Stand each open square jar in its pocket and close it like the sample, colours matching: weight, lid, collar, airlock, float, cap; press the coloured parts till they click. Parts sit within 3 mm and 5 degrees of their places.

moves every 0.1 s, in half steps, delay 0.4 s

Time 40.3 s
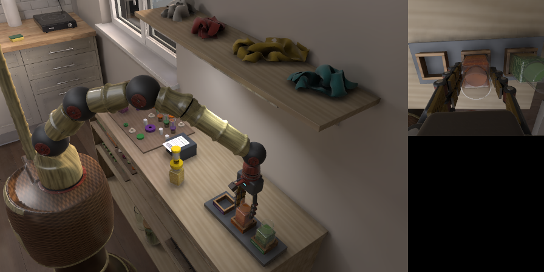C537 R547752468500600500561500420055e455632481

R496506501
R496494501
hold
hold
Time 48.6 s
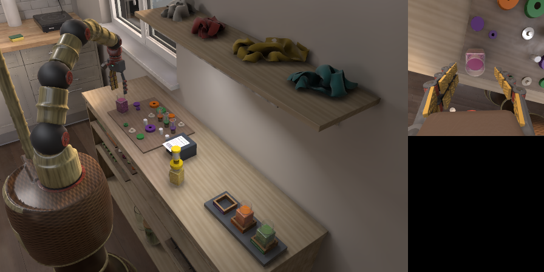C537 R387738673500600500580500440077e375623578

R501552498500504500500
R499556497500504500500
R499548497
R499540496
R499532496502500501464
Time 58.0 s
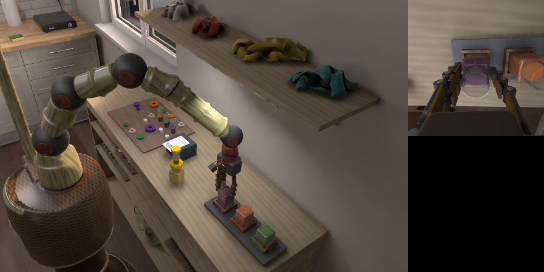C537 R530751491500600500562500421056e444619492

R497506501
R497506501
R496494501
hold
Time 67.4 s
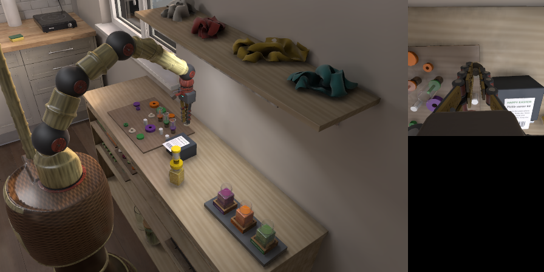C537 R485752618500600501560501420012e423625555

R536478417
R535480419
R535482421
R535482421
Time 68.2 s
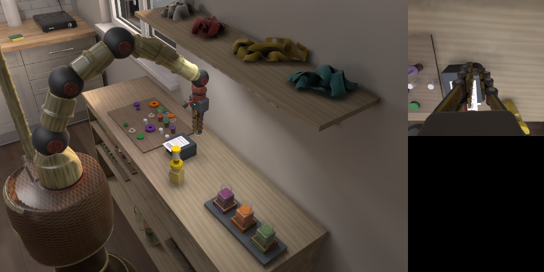C537 R501742584500600500561500420012e427615536

R543486402
R544488399
R545488395
R546488391
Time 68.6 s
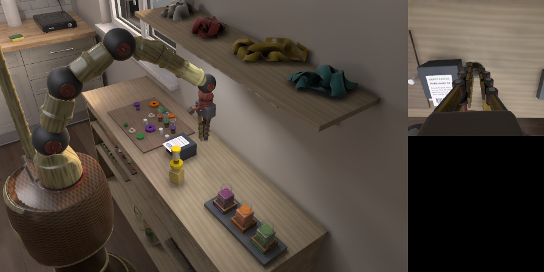C537 R508740567500600500561500420012e429613528

R547486389
R547484389
R546486391
R546486393
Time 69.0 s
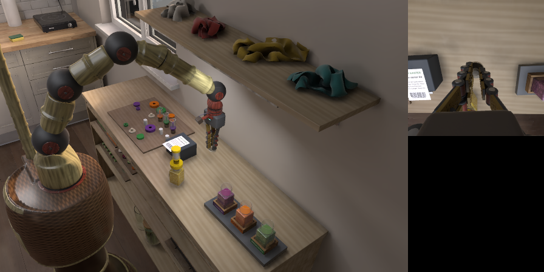C537 R518738547499600500561501420012e433612518

R546486393
R546484391
R546484391
R546486391
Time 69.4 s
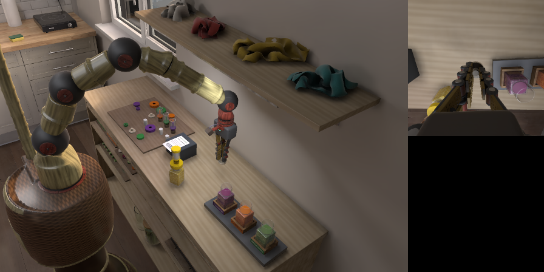C537 R528736524499600501561501420012e438613508

R546486391
R546486391
R544486392
R544484392
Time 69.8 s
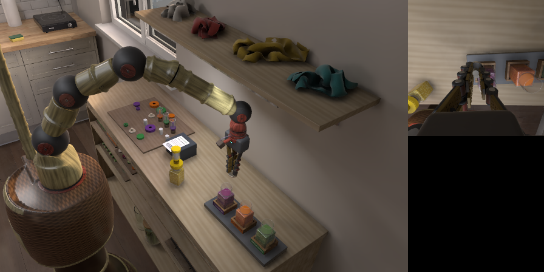C537 R538734502499600500561501420012e443617498

R544486392
R545488395499500497500
R543492402
R538494411
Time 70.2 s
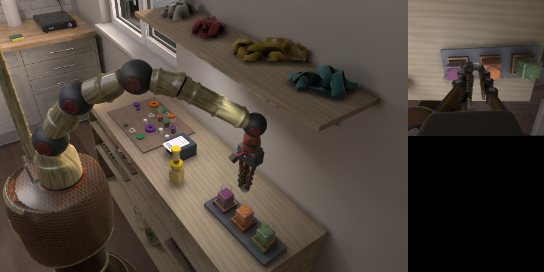C537 R548732480499600500560501420012e449622488

R530498421
R526502433
R519508449
R514514465
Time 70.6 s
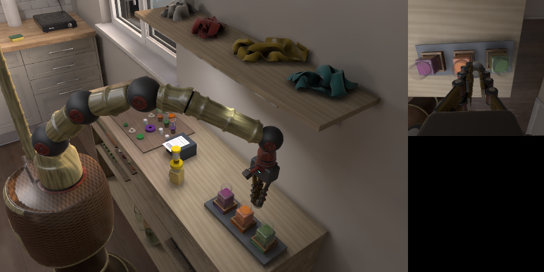C537 R558730459499600500561501420012e456632478

R507514479
R501510490
R497502497
hold
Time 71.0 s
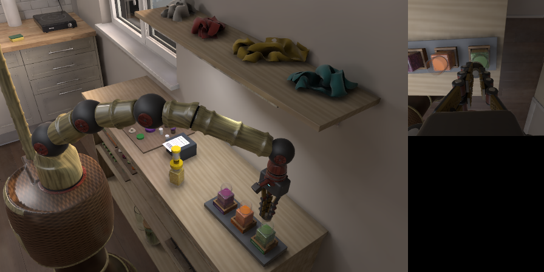C537 R563732446499600500560501420012e462642470

hold
hold
R496498501
hold
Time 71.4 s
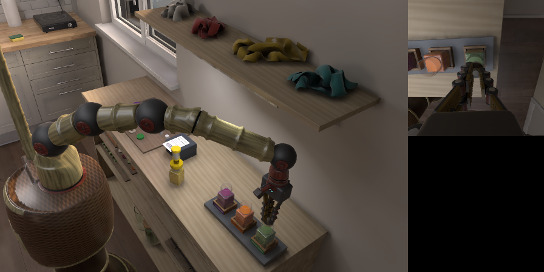C537 R564734444500600500560500420012e463645469

R497506503
R500514506
R498520506
R497518503
R496512501
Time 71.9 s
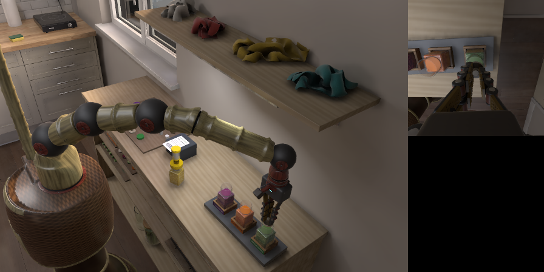C537 R564735444500600500560500420012e463646469

R496506501500498500511
R496502501
hold
hold
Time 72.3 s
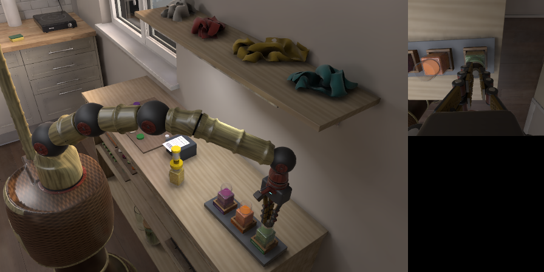C537 R565739445500600500560500420012e464647469

hold
hold
hold
R496498501
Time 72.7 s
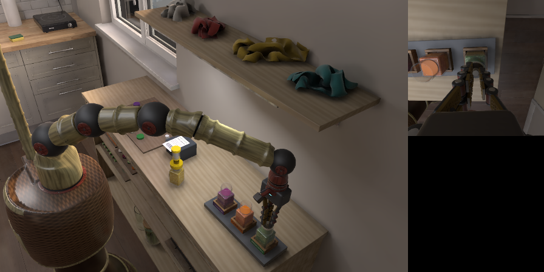C537 R565740445500600500561500421013e464648469

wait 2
R491492510500500500510
R486486518
R472480539
R462476557
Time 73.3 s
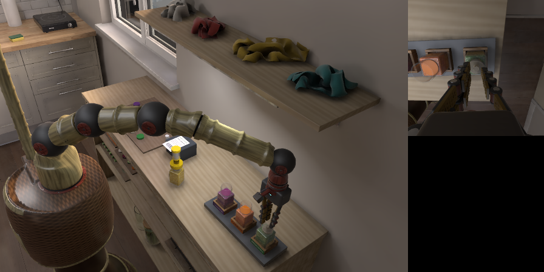C537 R565740445500600500561500421023e464648469

R448474580
R440474592
R436474599
R435476601
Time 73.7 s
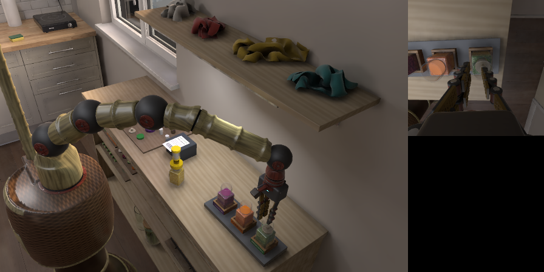C537 R562738450500600500561500421023e462644471

R435480601
R435484603
R435486603502502501500
R435488603
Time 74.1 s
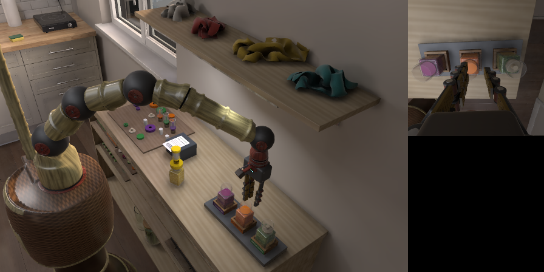C537 R550734468500600499561499421033e453628480

R433490602
R435492603
R435496603
R435498601
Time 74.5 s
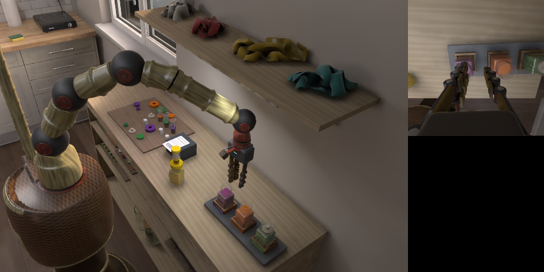C537 R537731489501600499561499420033e443616490

R435502601
R435504603
R435504603
R433504602
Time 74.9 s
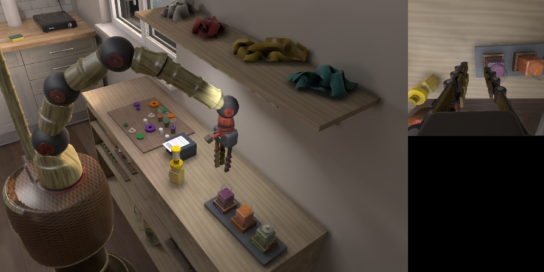C537 R525731510501600499561499420033e434609499

R435504601
R433506602
R435506603
R435506603
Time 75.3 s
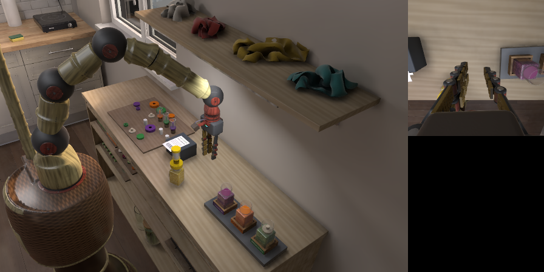C537 R512732531500600499561499420033e427605508

R437504601
R435504601
R435504601
R435506601
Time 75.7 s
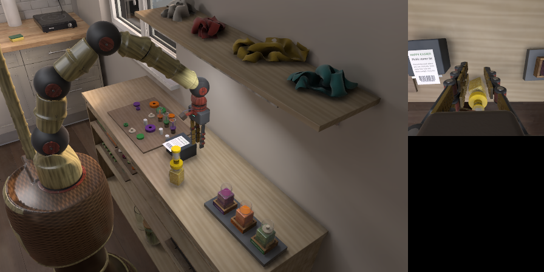C537 R499734552501600499561499420033e420603516

R437506601
R437506601
R438504599
R436506599
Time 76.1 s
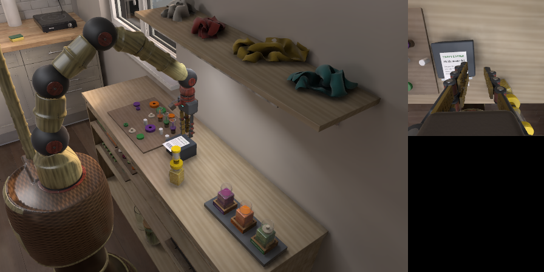C537 R486736572501600499561499420033e415603525

R436506599
R438504599
R438504599
R438504599
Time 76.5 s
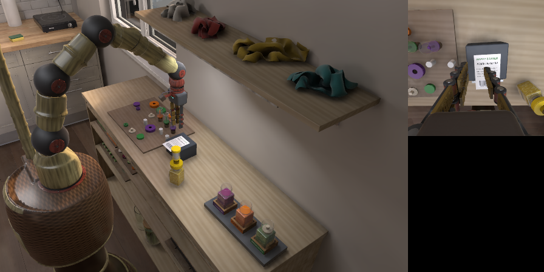C537 R473738593501600499561499420033e411605535

R436506597
R438506598
R438506598
R438504598
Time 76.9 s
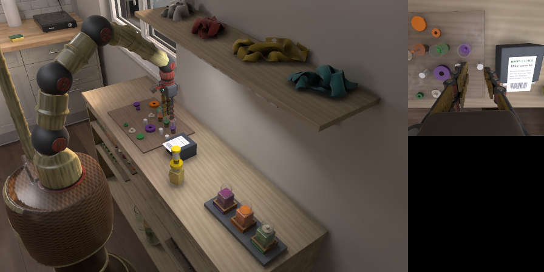C537 R460739614501600499561499420033e407608545

R440504592
R445504583
R453506573
R460514563501500503500
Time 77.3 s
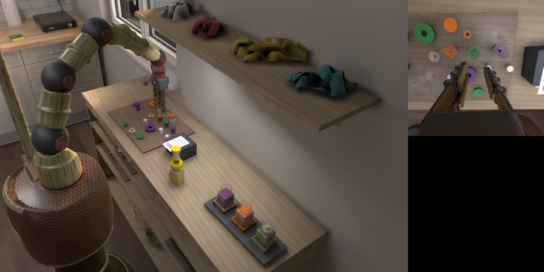C537 R448741635501600499561499420033e403614557

R465524554
R470538545
R477548530
R486552518
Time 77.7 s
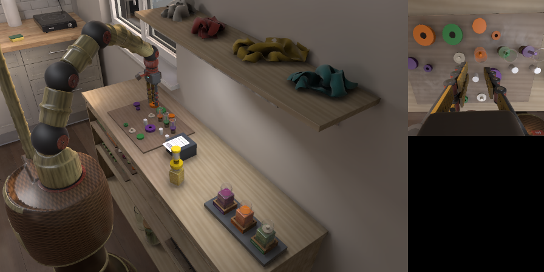C537 R437743652501600499561499420033e399620567

R494548506
R497542501
R499528497
R499516497
